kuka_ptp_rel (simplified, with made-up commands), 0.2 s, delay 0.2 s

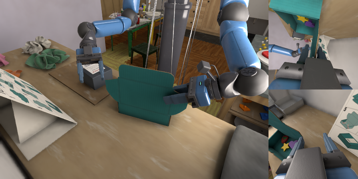R joints 15 7 93 47 -60 -56, 645 -222 939, 73 45 -51, 52 -85 0, 68. L joints 6 38 45 60 -92 81, 654 77 940, -2 -87 -50, 100 -1 -2, 32. Torso joints 731. Base. Camera 1056 85 1286, -73 -24 -64, -32 95 1

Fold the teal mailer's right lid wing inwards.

R: PTP_REL {A1 -1.26, A2 1.05, A3 -1.35, A4 -0.61, A5 1.09, A6 0.76}
R: GRIP(48.3)
L: PTP_REL {A1 0.02, A2 0.10, A3 -0.33, A4 0.22, A5 0.11, A6 -0.49}
L: GRIP(0.2)
